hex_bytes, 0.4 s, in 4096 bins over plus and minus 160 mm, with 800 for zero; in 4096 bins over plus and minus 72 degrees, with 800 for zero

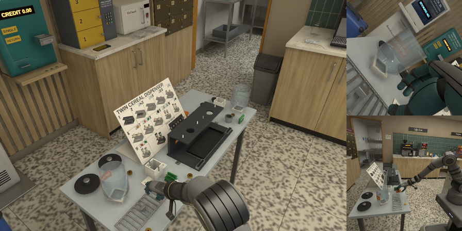R -84 788 596, -21 93 31, -80 -34 49, 26, tips 13 20 104, 18 59 105, 3 58 105. Base. Camera 887, -1 57 82, 100 1 0

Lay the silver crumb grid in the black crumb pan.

806803802800800800ADC800800800800800800800800800863AA4801
